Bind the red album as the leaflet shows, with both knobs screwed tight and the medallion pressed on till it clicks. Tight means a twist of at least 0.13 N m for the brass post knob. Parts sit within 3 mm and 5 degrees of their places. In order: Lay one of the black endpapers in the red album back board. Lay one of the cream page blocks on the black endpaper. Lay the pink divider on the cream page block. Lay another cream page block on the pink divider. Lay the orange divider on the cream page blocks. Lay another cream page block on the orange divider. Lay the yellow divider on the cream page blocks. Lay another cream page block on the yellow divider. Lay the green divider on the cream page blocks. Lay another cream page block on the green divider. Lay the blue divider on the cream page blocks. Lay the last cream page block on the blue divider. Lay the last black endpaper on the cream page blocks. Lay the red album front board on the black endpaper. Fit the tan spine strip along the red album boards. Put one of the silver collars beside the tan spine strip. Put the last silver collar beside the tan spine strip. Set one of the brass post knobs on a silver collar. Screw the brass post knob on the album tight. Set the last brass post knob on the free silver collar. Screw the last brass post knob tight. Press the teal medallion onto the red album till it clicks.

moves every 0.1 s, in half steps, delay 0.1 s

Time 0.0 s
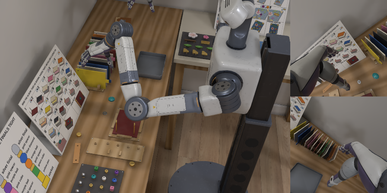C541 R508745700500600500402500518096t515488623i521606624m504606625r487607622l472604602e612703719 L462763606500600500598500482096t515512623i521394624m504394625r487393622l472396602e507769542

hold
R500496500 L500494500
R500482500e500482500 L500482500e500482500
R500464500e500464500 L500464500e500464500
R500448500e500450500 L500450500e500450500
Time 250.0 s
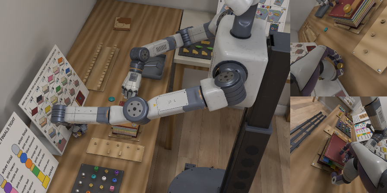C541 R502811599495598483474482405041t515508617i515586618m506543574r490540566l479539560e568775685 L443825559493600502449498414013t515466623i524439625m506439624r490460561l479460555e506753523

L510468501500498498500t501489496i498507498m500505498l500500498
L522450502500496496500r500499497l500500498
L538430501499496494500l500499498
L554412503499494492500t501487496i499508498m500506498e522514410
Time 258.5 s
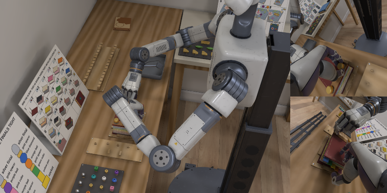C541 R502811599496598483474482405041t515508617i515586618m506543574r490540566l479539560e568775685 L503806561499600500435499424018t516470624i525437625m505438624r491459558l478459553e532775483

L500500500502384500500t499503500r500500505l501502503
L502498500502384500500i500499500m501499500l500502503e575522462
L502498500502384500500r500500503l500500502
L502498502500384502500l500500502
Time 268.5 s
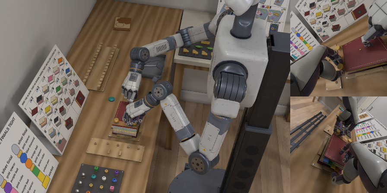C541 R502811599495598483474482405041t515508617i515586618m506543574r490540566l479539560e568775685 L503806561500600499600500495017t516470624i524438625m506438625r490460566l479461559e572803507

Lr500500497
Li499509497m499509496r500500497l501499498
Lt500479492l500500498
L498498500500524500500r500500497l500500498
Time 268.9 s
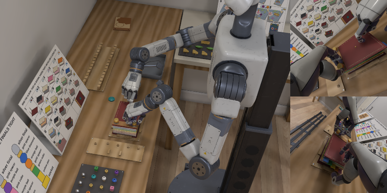C541 R502811599495598483474482405041t515508617i515586618m506543574r490540566l479539560e568775685 L504806561500600500598500481013t517467624i524439624m506439624r491460562l479461556e572802502

L498498502500566500500r499500497l500500498
L498498500500600500500
L498498500502614500500
L498498500502616500500r500499498l500499498
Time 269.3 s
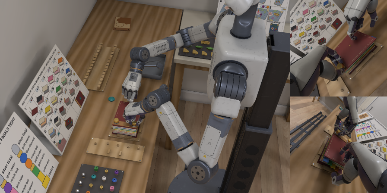C541 R502811599495598483474482405041t515508617i515586618m506543574r490540566l479539560e568775685 L504806561500600499585499447012t517467624i524440624m506439624r490460559l479461553e568798492

L498498502502618500500
L498498502502616498500e421450467
L498498502502616498500
L498498502502618498500r500498499l500499499
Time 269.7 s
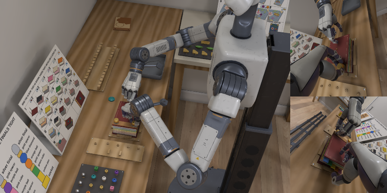C541 R502811599495598483474483405041t515508617i515586618m506543574r490540566l479539560e568775685 L504806561500600499515499401012t517467624i524440624m506439624r490459557l478460551e550785478

L498498502502618500500e415470535
L498498502502618498500
L500498504500620498500e408458548
L500498502500594498500t500490497i499504499m500505499e419448529
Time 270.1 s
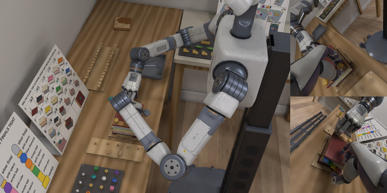C541 R502811599495598483474483405041t515508617i515586618m506543574r490540566l479539560e568775685 L503806561499600500449500414012t517467624i524440624m505439624r490458556l478459551e538781483

Lt500499500i500499500m500501500
L500498502500490500500t500502500i500498500m500498500
L502500500500434500500t499504500i500496500m500496500
L500500500500400500500t499503500m500496500
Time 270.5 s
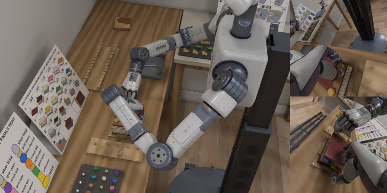C541 R502811599496598483474482405041t515508617i515586618m506543574r490540566l479539560e568775685 L503806561500600500425500433017t518470624i524438625m506438624r490458556l478459551e531776484

L500500498500388500500m500497500
L500500500500384500500t499502500m500498500r500501502l500501501
L502500500502384500500t499502500i500498500m500498500r500503503l500501503
L502500502502384502500t498502500r500502506l501502506e576530476
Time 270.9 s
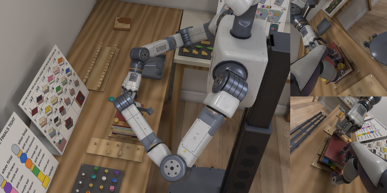C541 R502811599496598483474482405041t515508617i515586618m506543574r490540566l479539560e568775685 L503806561500600499481499402022t517472624i524435625m506435624r490458556l478459551e542778475

L502498500500386502500i500498501m501498501r500501504l500500504
L500498502500384502500r500500503l500500502e568556532
L500498502500382502500t500501500r500500502l500500502
L500500502500382502500t500501500r500500502
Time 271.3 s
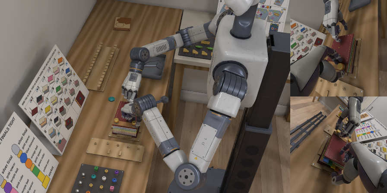C541 R502811599496598483474482405041t515508617i515586618m506543574r490540566l479539560e568775685 L503806561500600500555499416026t515474624i524432626m506432625r490460562l478460556e555785474

L500500502500382500500r500500502
L500500500500384500500r500500502l500500502
L500500500498384500500r500500502
L502500500498388500500
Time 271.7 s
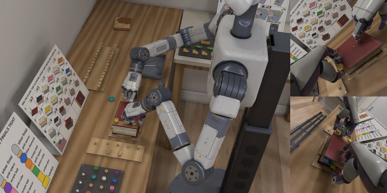C541 R502811599496598483474482405041t515508617i515586618m506543574r490540566l479539560e568775685 L503806561500600501598500479027t515474624i524432626m507432625r490460564l478460558e564797492

L502500504498398500500l501501501e514526636
L502500504498410500500t500496500i500506500m500505500e545520654
L502500502496442498500e548512623
L504502502496482498500i500506500m500505500
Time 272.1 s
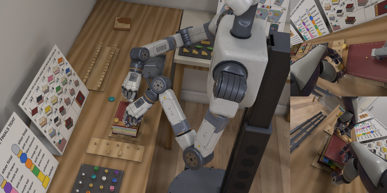C541 R502811599496598483474483405041t515508617i515586618m506543574r490540566l479539560e568775685 L503806561499600501589500547026t515474624i524433626m507433625r490460566l479461559e569804519

L502502500496538500500t500496500m500504500
L500502498498582500500
L500500496500608500500t500501500i499502500m500501500e496494381
L500500498500616500500t500492497i499505498m500503498r500499499l500499499
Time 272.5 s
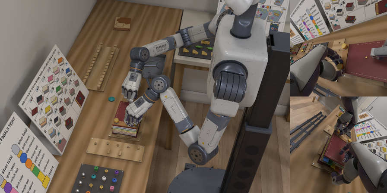C541 R502811599495598483474482405041t515508617i515586618m506543574r490540566l479539560e568775685 L503806561500600499594500533017t516471624i524439626m506439625r490460566l479461560e574804519

L500500500502616500500t501484495i498509497m499507497r500500497l500500498
L500500502502618500500t501479493i498511496m499509496l501500497
L500498502502618500500t501479493i498511496m499509496r500500497l501500497
L500498500502616500500t501478492i498512496m500509496r500500497
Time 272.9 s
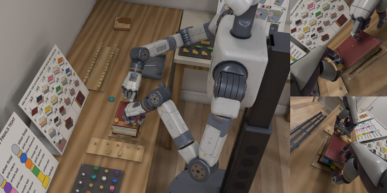C541 R502811599495598483474482405041t515508617i515586618m506543574r490540566l479539560e568775685 L503806561500600499586500449013t516469624i523441625m506441624r490460563l479461557e567797489

L500498500502616498500t501479493r500500497l500500498
L500498500502616498500t501480493i498511496r500500497l500500498e424444447
L500498500502618498500t501482494m500508497r500500497l500500498
L500498500502616498500t500484495i499509497m500506498l500499498e419462505
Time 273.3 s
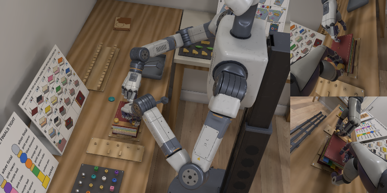C541 R502811599495598483474482405041t515508617i515586618m506543574r490540566l479539560e568775685 L503806561500600499526499403013t516469624i523441625m506441624r491460560l479461554e553786478

L500498500500616498500t500486496i499508497m500505498r499499498l500499498
L500498500500618500500t500488497i499507498
L500498500502618500500t500489497m500505498l500499499
L500498500502614498500t500492498i499505499m500504499r500499499e410452542
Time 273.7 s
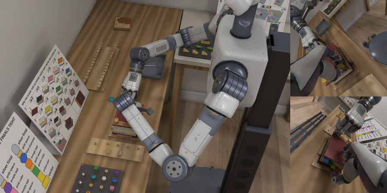C541 R502811599495598483474482405041t515508617i515586618m506543574r490540566l479539560e568775685 L503806561499600500450499413013t515469624i524441625m506440625r490459557l479460552e536780484

L498498500500574498500t500497499i499502499m500502499e436456523
L498498500498526500500t500501500i500499500m500499500r500500501l500501501
L500500500500464500500t500503500i500498500m500497500r500501501
L500500498500418500500t499505500i500496500m500496500
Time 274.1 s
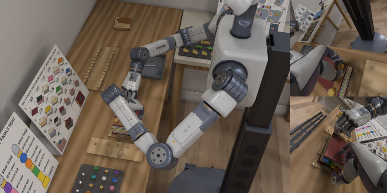C541 R502811599496598483474482405041t515508617i515586618m506543574r490540566l479539560e568775685 L503806561500600500419500441015t516470624i524439626m506439625r490459557l478459552e529774487

L500500498500390500500t500506500i500492499m500493500r500500502l500500502
L500500500500384500500t500503500i499492499r500502503l500500503
L502500500502384500500i499496500r500500505
L502500500502386500500r500500504
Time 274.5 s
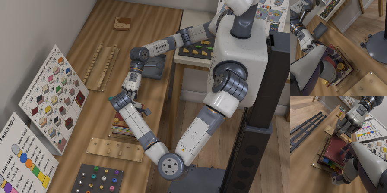C541 R502811599496598483474482405041t515508617i515586618m506543574r490540566l479539560e568775685 L503806561500600499470499405028t515476624i524432625m506433625r490460560l478460554e540777477

L502500500500386500500r500500503l501500502e571534486
L500500502500384502500r500500502
L500498502500384502500r500500502
L500498502500382502500l500500502e558568571
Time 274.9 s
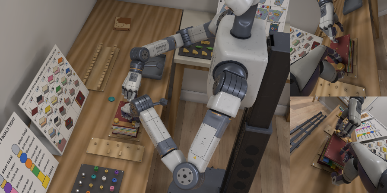C541 R502811599496598483474482405041t515508617i515586618m506543574r490540566l479539560e568775685 L503806561500600499553499415029t515475624i523431626m506432625r490460564l479460557e556786475

L500498502500382502500r500499502
L500500502500382502500
L500500500498384500500
L500500500498386500500l500501501
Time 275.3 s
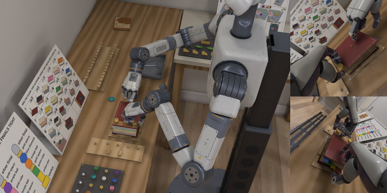C541 R502811599495598483474482405041t515508617i515586618m506543574r490540566l479539560e568775685 L503806561500600501595500469029t515475624i523431626m506432625r490460566l478460559e563796489

L500500502498392500500
L500500504498402500500e528524645
L502500502498422500500t500496500i500506500m500505500e550516645
hold
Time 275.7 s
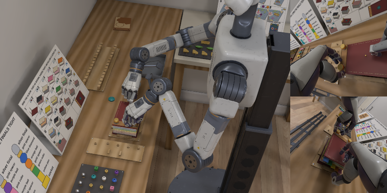C541 R502811599496598483474482405041t515508617i515586618m506543574r490540566l479539560e568775685 L503806561499600501592500539029t515475624i523431626m506432625r490459566l478461560e568803514

L504500500496502500500t500496500i500506500m500505500
L502502498498556500500t500496500i500504500m500504500
L500502498500594498500
L500500498500612500500t499500500m500501500
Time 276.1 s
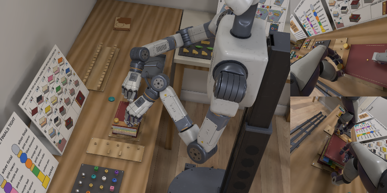C541 R502811599495598483474482405041t515508617i515586618m506543574r490540566l479539560e568775685 L503806561500600500590500543018t515471624i523438626m506437625r490459566l478461560e573804521

L500498500500600500500t500493498i500504499m500502499r500500499l501500499
L502498500500562500500t501484495i499508497m499506497r500500497l501500497
Lt502478492i498511495m499509495
Lt501480493r500500497l501500497
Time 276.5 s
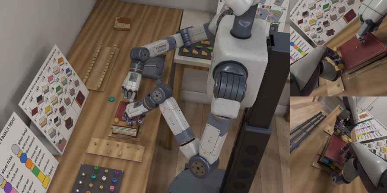C541 R502811599495598483474482405041t515508617i515586618m506543574r490540566l479539560e568775685 L503806561500600499598500483015t516469624i524440626m506440625r490459565l479461559e572802503

Lt501479493i498512496m500509497r500500497l501499497
Lm500509497r500500497
Lr500500497l500500498
Lt500485495i498509497m500506497r500500497l500500498
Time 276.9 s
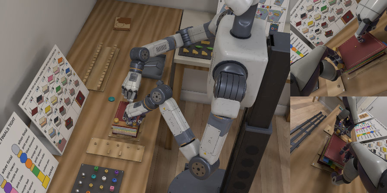C541 R502811599496598483474482405041t515508617i515586618m506543574r490540566l479539560e568775685 L504806561500600499598500481012t516468624i524440625m506441624r490460561l479460555e572802502

L498496502t500490497i499506498m500503499l500500498
Lt499492498r500499497l500499498
Lt499492498i499505498m501502499
L500498500t500492498i499504499l500499499
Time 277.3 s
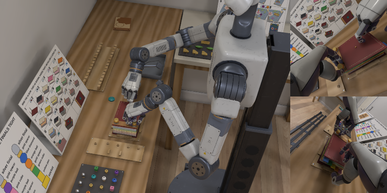C541 R502811599496598483474482405041t515508617i515586618m506543574r490540566l479539560e568775685 L503806561500600500598500481014t516469624i524441625m506441625r490460558l479460552e572802502

Lt500492498r499499499l500499499
L500498500500504500500m500502499
L500498500500536500500t500493498r499499499
L500498500500576500500r500499499
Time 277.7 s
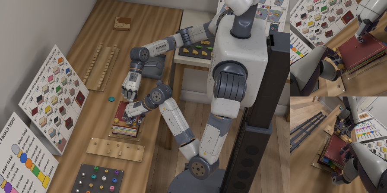C541 R502811599495598483474482405041t515508617i515586618m506543574r490540566l479539560e568775685 L503806561500600500598500480014t515470624i523440625m507440625r490458557l478459551e572802502

L500498500500606500500
L500498500502614500500t501491498m500503499
L500498500502616498500t501489497i499506498m500504498
L500498500502618498500t500487496i499507498m500505498
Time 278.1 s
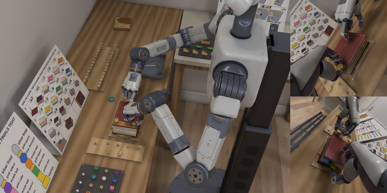C541 R502811599495598483474482405041t515508617i515586618m506543574r490540566l479539560e568775685 L503806561500600499570499428015t516470624i523440625m506440625r490458556l478459551e564795486

L500498500502616498500r500499500e422452473
L500498500502616500500
L500498500502616500500t500489497
L500498500500618498500e414470539
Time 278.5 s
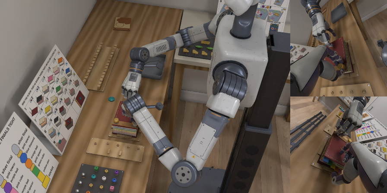C541 R502811599496598483474483405041t515508617i515586618m506543574r490540566l479539560e568775685 L503806561499600500499500400014t516469624i524440626m507440625r490457556l478459551e549785479

L500498500500616498500
L500498500500616498500t500491498i499505498m500504499e408452544
L498498500500580500500t500496499i500502499m500501499e430452522
L498498498498532500500t500501500i500499500m500499500
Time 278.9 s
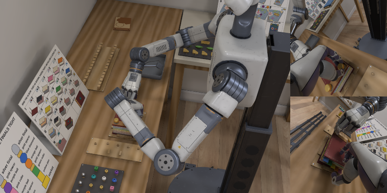C541 R502811599496598483474483405041t515508617i515586618m506543574r490540566l479539560e568775685 L504806561500600501429500429014t516469624i524440626m507440625r490457556l478459551e533778486

L500500498498470500500t499503500i500498500m500497500
L500500498500422500500t499505500i499496500m500496500
L500500498500394500500t499506500i500492500m500493500r500502503l500500502
L500500500500386500500t499503500i499492499m500495500r500501503l500501503
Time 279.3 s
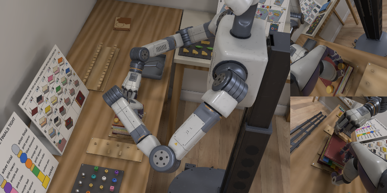C541 R502811599495598483474482405041t515508617i515586618m506543574r490540566l479539560e568775685 L503806561499600500435499424020t516472624i524437626m507437625r490457556l478459551e532776483

L502502500500386500500i500496499r500502507l500502506
L502502500502384500500i500500499
L502500500502384500500i500501500r500500504l500500503e576532482
L502500500502384500500r500500502l501500502
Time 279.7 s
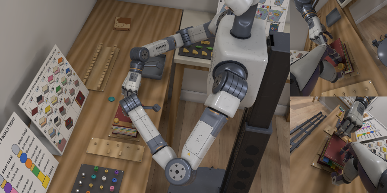C541 R502811599496598483474482405041t515508617i515586618m506543574r490540566l479539560e568775685 L503806561500600499506499400029t515475624i524430625m507432625r490459563l478461556e546779472

L502500502500382502500r500500502
L500500502498384502500i500501500e556568569
L500500502498384502500l500500501
L500502502500384500500r500501501l500500501
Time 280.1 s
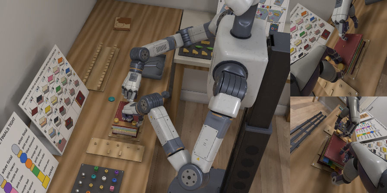C541 R502811599495598483474482405041t515508617i515586618m506543574r490540566l479539560e568775685 L503806561500600500575500433028t515475624i523431625m507432625r490459565l479461558e559789478

L500502500498384500500
L502500500498384500500
L502500502498392500500
L502500504498404500500e522524636
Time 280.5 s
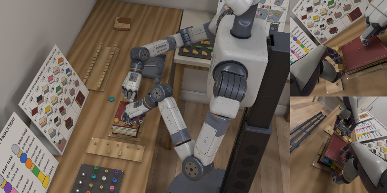C541 R502811599496598483474482405041t515508617i515586618m506543574r490540566l479539560e568775685 L503806561500600501600500505028t515475624i524432625m507432625r490460566l479461559e565800501

L502502502496420500500t500495500i500504500m500505500e549518649
L504502502496452498500
L506502503496494498500t500495500m500505500e525502536
L500502500498548498500t500502500i500504500m500504500
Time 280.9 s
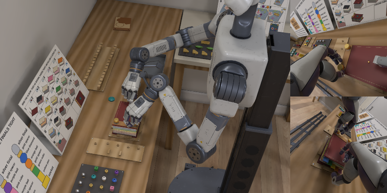C541 R502811599496598483474482405041t515508617i515586618m506543574r490540566l479539560e568775685 L503806561499600501584500555022t515472624i524435625m507435625r490460566l479461559e572804525

L500502498500588500500
L500500498500610500500t500496499i500501500
L502500500500618500500t501484496i499504499m499505498r500499498l500500498e483482368
L502500500500620500500t502476493i499508497m499509496r500500497
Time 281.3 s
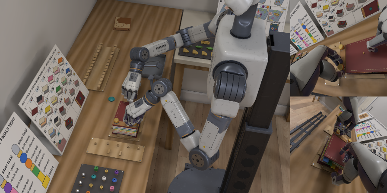C541 R502811599495598483474482405041t515508617i515586618m506543574r490540566l479539560e568775685 L503806561500600500599500512019t515473624i524438625m507439625r490460566l479461559e574804513

L500500500500618500500t502476492i499509497m499510495l501500497
L498498500502616500500t501477492m500510495r500500497
L498498502502616498500i498508497r500500497l501499498
L498498502502616498500t500478492r500500497l500500498e430442428
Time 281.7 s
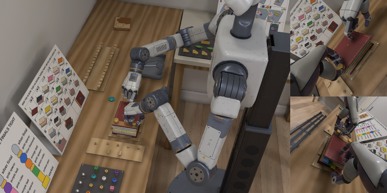C541 R502811599495598483474482405041t515508617i515586618m506543574r490540566l479539560e568775685 L504806561500600499578499438013t517468624i524440624m506440624r490460563l479461556e566797489

L500498502502616498500r500500497l500500498
L500498500502618498500t499479492m500509496l500500498e421456481
L500498500502618498500t499480493r500499497l500499498
L500498500502616498500t499481493i499508497l500499498
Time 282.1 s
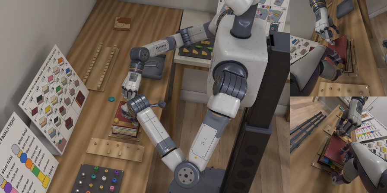C541 R502811599495598483474482405041t515508617i515586618m506543574r490540566l479539560e568775685 L503806561500600499512499401013t517468624i523439624m506440624r491460559l479460554e552786478

L500498502502618498500m499509497l500499498
L500498502502618500500r499499499
L500498502500606500500t499487496i499505499m500506498e414452539
L500498500500564500500t499496499i500502500m501502499r500500501l500500501
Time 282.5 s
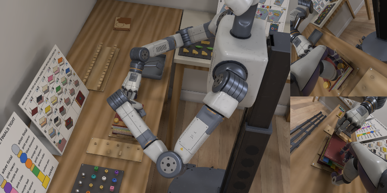C541 R502811599496598483474483405041t515508617i515586618m506543574r490540566l479539560e568775685 L503806561499600500438500421013t517468624i523439624m506440625r490459557l478459552e535780485

L500498500500514498500t500501500i500499500m501498500r501501501
L500500500500454498500t500504500i500497500m500497500
L500500498500410500500t499505500i500495500m500495500
L500500498500388500500
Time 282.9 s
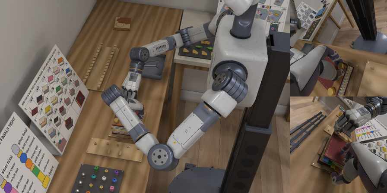C541 R502811599496598483474482405041t515508617i515586618m506543574r490540566l479539560e568775685 L503806561500600500426500433018t517470624i523437625m507438625r491459558l478459552e531776486

L502500498500384500500i500498500m500497500l500501501
L500500500500386500500t499501500m500498500r499500503l500500502
L500498502500384500500t499501500i500499500m500498500r499501504l500500503
L500498502500384502500t499501500l500500503
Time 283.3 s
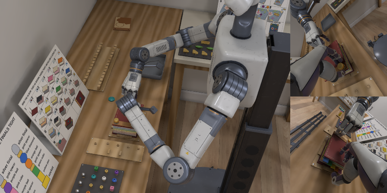C541 R502811599495598483474482405041t515508617i515586618m506543574r490540566l479539560e568775685 L503806561500600499493499400025t517474624i523433625m507434625r491460559l478460553e544779474

L502498500500384502500t499501500l500500503e569546516
L502500502502384502500i500499500r500500502
L500500502502384502500r500500502l500500502
L500500502500382502500m500499500r500500502
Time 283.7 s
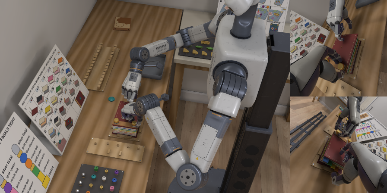C541 R502811599495598483474482405041t515508617i515586618m506543574r490540566l479539560e568775685 L503806561500600500564500423027t515475624i523432625m507432625r490461562l478459557e557787476

L500498500498384500500r500500502
L500498500498384500500l501501501
L500500502498386500500r500499502l501501502
L500500502498392500500
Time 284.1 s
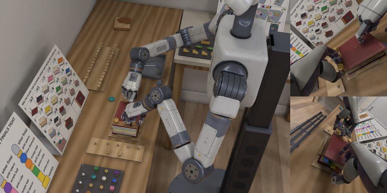C541 R502811599496598483474482405041t515508617i515586618m506543574r490540566l479539560e568775685 L503806561500600501600500490028t515475624i523432625m507431625r490461565l478460558e565799496

L500498502498402502500e537524652
L502500502498428500500t500495500i500504500m500504500e552516639
hold
L502500500496514500500i500504500m500505500
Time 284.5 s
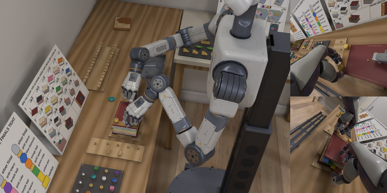C541 R502811599496598483474482405041t515508617i515586618m506543574r490540566l479539560e568775685 L503806561500600501585500552027t515474624i523432625m507432625r490460566l479461560e571804523

L500500498498566500500t500496500i500504500m500505500
L500502496500600500500t499500500i500499500m499500500
L500500498500614500500t500493498i500502499m499502499r500500499l500500499
L500498498500594502500t501484495i499506498m499505497r500500497l500500497
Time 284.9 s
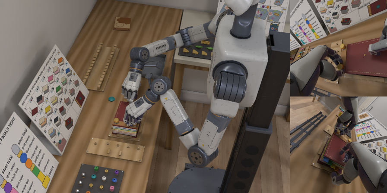C541 R502811599495598483474482405041t515508617i515586618m506543574r490540566l479539560e568775685 L503806561500600500597500523018t516471625i523437625m507438625r490460566l479461560e573804516

L500496500502552502500t502477492i499510497m500509496l501500497
Lr500500497
Lt499478492i499509497m500508497r500500497l501499498
Ll500500498
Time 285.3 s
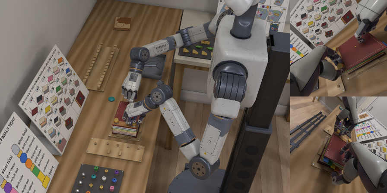C541 R502811599495598483474482405041t515508617i515586618m506543574r490540566l479539560e568775685 L504806561500600500598500481013t518467624i523439624m506439624r490460563l479460557e572802502

L498498500500508500500r500500497l500500498
L498498500500544500500r500500497l500500498
L496498500500584500500l500499498
L496498500500610500500r500499497l500499498
